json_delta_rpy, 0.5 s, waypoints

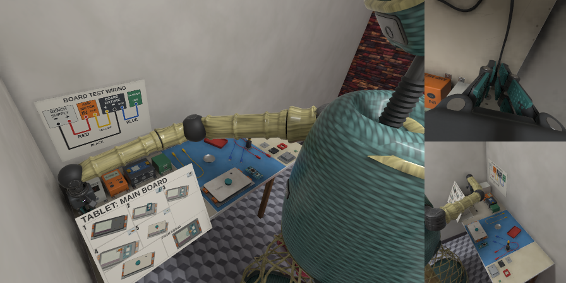R 933 56 47, 7 -5 -100, 59 81 0, 11. Base. Camera 327 486 853, 18 -79 -59, -97 -25 4

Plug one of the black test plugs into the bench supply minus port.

{"arm": {"position": {"x": 5.4, "y": -4.4, "z": -0.3}, "rotation": {"roll": 0.0, "pitch": -0.4, "yaw": 0.0}, "grip": 0.00}, "base": {"forward": 0.0, "left": -0.1, "turn_left": 0.0}}
